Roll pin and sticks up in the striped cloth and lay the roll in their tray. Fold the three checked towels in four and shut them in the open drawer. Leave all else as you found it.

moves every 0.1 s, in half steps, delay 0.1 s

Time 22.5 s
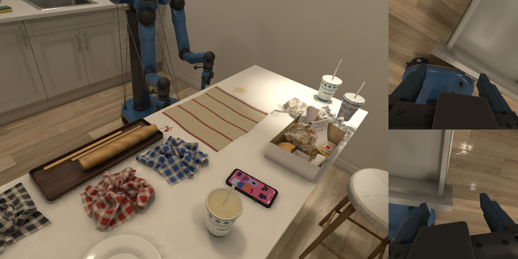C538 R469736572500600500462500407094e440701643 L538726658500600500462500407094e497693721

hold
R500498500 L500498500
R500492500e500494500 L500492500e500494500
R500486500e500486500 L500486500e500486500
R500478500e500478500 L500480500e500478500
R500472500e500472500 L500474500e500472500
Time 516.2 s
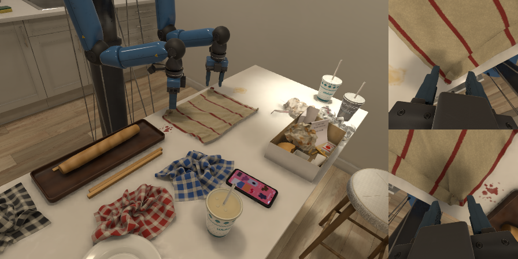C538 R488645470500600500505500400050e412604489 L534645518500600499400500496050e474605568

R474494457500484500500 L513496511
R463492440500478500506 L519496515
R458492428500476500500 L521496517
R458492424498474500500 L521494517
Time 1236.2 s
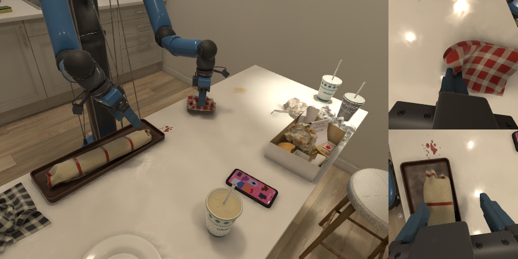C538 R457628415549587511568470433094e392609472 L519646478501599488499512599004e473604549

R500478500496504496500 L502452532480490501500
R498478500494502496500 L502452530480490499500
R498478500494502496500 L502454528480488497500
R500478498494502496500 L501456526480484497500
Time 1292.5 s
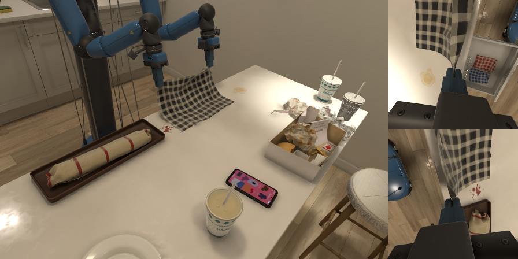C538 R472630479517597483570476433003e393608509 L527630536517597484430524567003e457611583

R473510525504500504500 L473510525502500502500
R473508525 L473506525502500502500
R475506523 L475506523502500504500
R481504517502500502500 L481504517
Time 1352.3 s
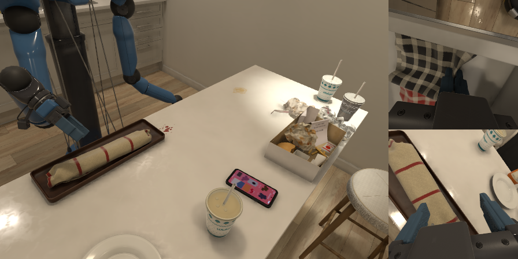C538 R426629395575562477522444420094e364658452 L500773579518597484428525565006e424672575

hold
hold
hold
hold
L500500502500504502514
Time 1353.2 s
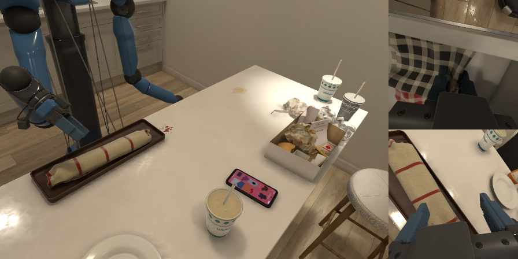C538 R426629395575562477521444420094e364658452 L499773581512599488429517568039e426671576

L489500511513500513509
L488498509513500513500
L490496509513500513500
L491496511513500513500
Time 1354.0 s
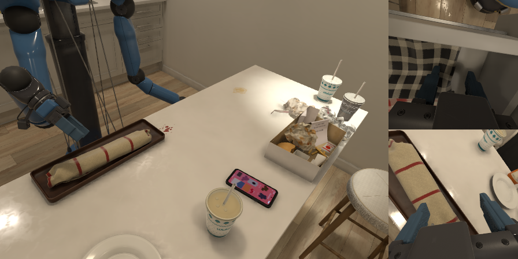C538 R426629395575562477522444420094e364658452 L494772586492599507428489569048e431671575

L491486511511500509500
L490486509506500508500
L492482508
L496472502500500500500
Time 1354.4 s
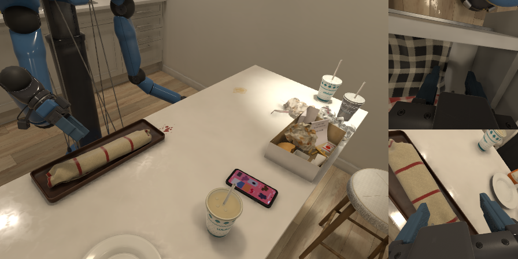C538 R427629395575562477522444420094e364658452 L492768588487598513429482568048e431671575

L504460496496500496504
L511446487489500491500
L523438481485500485516
L535438472483500483500
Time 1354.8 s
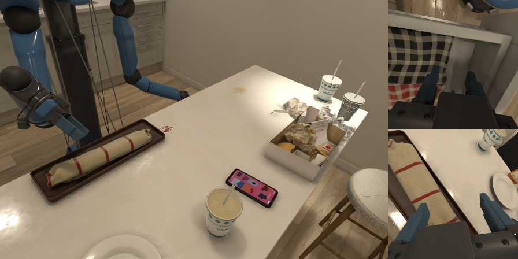C538 R426629395575562477521444420094e364658452 L495757585494600506428492569064e423672575

L546444465481500483514
L554450463483500483500
L558458463487500485513
L554468467489500491500
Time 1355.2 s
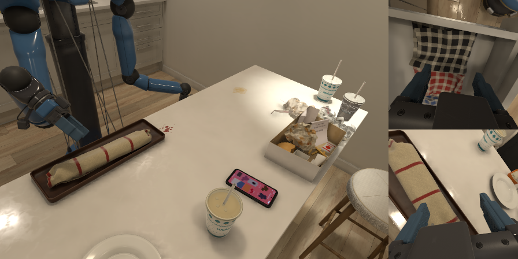C538 R426629395575562477521444420094e364658452 L506746578507600494428509569090e424672575

L545476474492500492500
L527486484
hold
hold
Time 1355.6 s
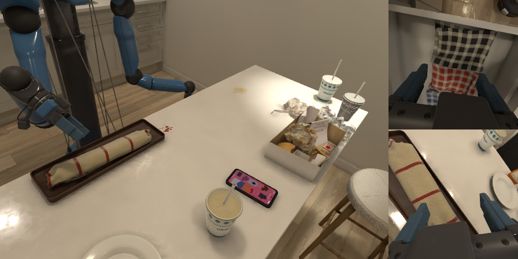C538 R427629395575562477522444420094e364658452 L512743574510599491429514569090e428671575

hold
hold
L502510498500500502484
L504522496502500502500
L508532494504500502500
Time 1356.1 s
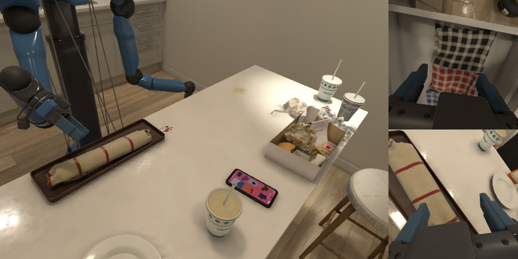C538 R426629395575562477521444420094e364658452 L513744574509599491429513569090e429671575

L508540494504500504500
L510542493504500506500
L508542494504500506500
L508538496504500504500
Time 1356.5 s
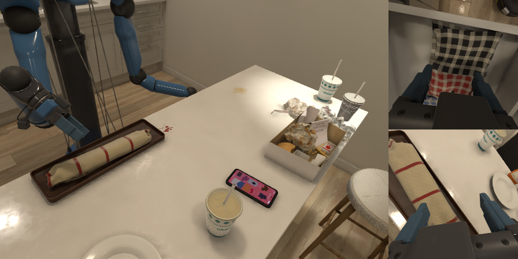C538 R426629395575562477521444420094e364658452 L515753572505600494428508569074e436670574

L506536496504500504500
L504534498504500504500
L504534500504500504500
L504534502
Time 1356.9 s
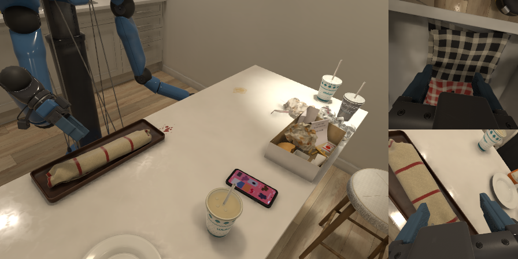C538 R426629395575562477522444420094e364658452 L516762571502600497428503569074e443669574

L506530502502500502500
L506528504504500502500
L506526506504500502500
L506522508
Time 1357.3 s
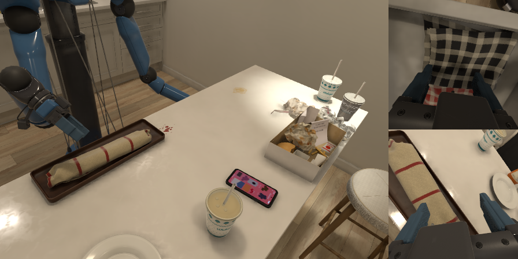C538 R426629395575562477522444420094e364658452 L517768572501600499428501569074e449667574

L509518510
L509516510
L511514511
L509510510
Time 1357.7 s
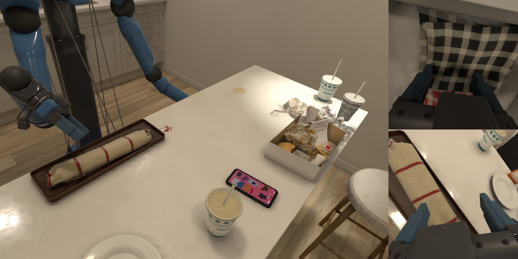C538 R426629395575562477522444420094e364658452 L519773574500600500428500569074e458663574

L506504508
hold
hold
L500500500
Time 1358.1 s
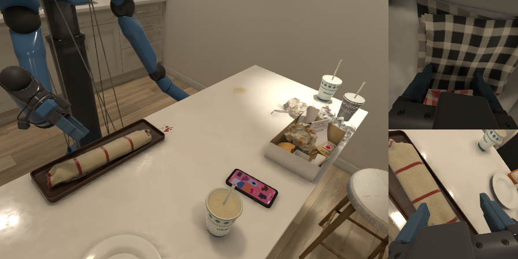C538 R426629395575562477522444420094e364658452 L520774575500600500428500569074e460662575

hold
hold
hold
L500502500
L500504500
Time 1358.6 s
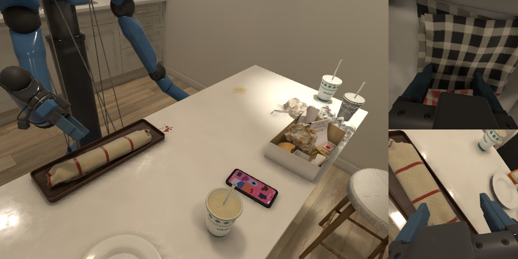C538 R426629395575562477522444420094e364658452 L520774575500600500428500569074e460662575

L500506500
L500506500
L500504500
L500502500
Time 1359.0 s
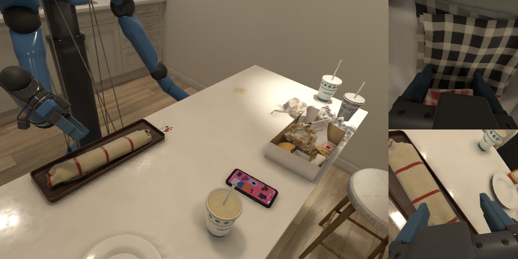C538 R426629395575562477522444420094e364658452 L520776575500600500428500569074e463661575

L500502500
L500502500
L500502500
L500504500
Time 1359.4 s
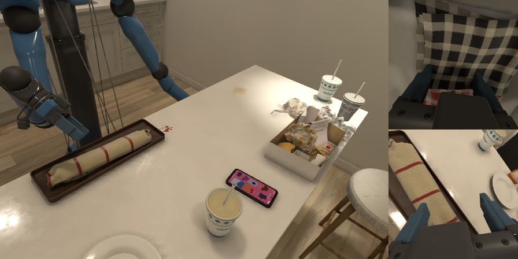C538 R426629395575562477522444420094e364658452 L520776575500600500428500569074e464660575

hold
hold
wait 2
L500498500
L500492500
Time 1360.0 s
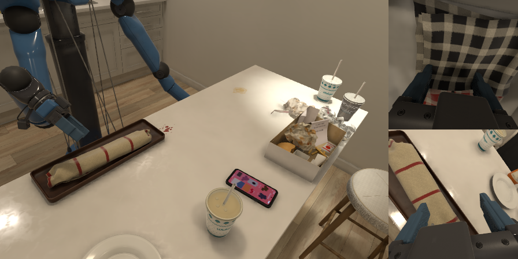C538 R426629395575562477521444420094e364658452 L520776575500600500428500569074e465660575

L498484498
L498474498
L500464500
L500458500
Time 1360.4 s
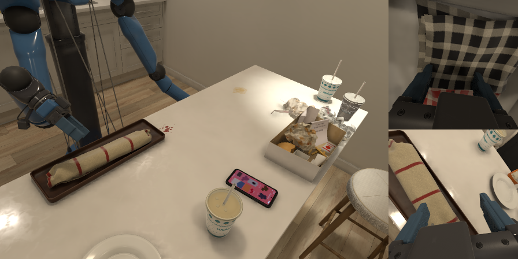C538 R426629395575562477522444420094e364658452 L520772575500600500428500569074e456664575

L498458500
L500458502498500498500
L500456502496500496500
L498452504494500496500
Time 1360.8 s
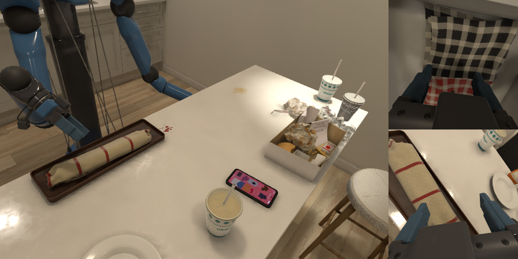C538 R427629395575562477522444420094e364658452 L520762575501600499428502569074e447668575

L496450508494500494500
L497450512494500494500
L495450512494500494500
L495448516494500494500
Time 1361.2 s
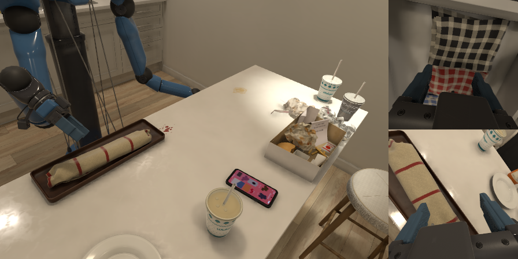C538 R426629395575562477521444420094e364658452 L519751577506600494428508569074e439670576

L493450516494500494500
L493458514496500496500
L497470510498500498500
L498484506
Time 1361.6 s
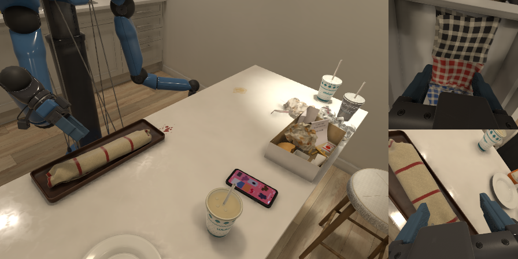C538 R426629395575562477521444420094e364658452 L518741580509599491429513569074e434671576

hold
L500500500500500500500
hold
L498500502500498500460
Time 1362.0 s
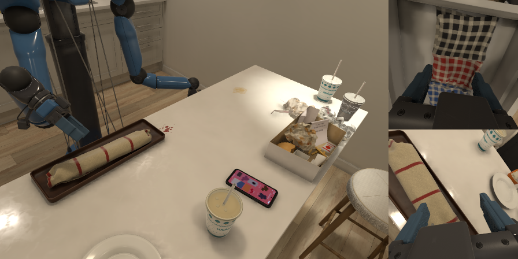C538 R427629395575562477522444420094e364658452 L518740581510599491429514569074e434671576

L494498508498494500460
L491494515496486500460
L483490523494478500500
L478490529494472500500
